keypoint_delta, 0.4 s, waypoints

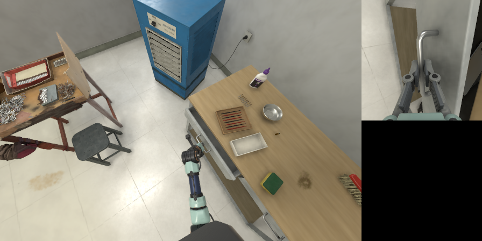R 140 818 143, 39 83 41, 73 -54 42, 9. Base. Camera 868, 0 93 36, 100 0 0

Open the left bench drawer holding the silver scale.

R359500415501496503489506497 B500500500
